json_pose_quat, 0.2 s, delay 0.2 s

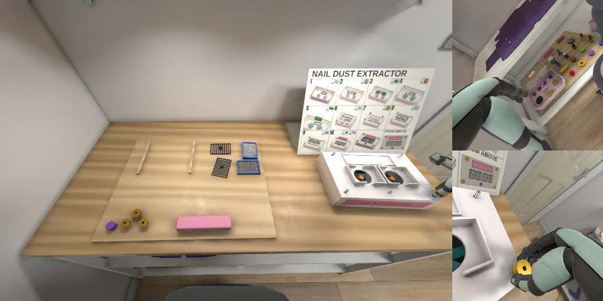R 395 -590 881, 0 1 -100, 41 -91 -1, 17, tips 13 25 104, 21 53 105, 6 55 105. L 70 331 469, 0 0 -100, -100 0 0, 81, tips 13 10 103, 18 -89 104, 3 -89 105. Base. Head 0 38. Camera 175 -1 1308, 66 0 -75, 0 -100 0
{"right": {"position": [0.395, -0.590, 0.881], "rotation": [0.005, -0.978, -0.210, -0.003], "gripper": 0.017, "thumb": [0.013, 0.025, 0.104], "index": [0.021, 0.053, 0.105], "middle": [0.006, 0.055, 0.105]}, "left": {"position": [0.070, 0.331, 0.469], "rotation": [0.000, -0.707, 0.707, 0.002], "gripper": 0.081, "thumb": [0.013, 0.010, 0.103], "index": [0.018, -0.089, 0.104], "middle": [0.003, -0.089, 0.105]}, "base": [0.000, 0.000, 0.000], "head": [0.000, 0.662]}

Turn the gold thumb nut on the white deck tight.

{"right": {"position": [0.396, -0.590, 0.881], "rotation": [0.002, -0.979, 0.202, -0.002], "gripper": 0.002, "thumb": [0.014, 0.036, 0.101], "index": [0.019, 0.046, 0.103], "middle": [0.005, 0.046, 0.102]}}
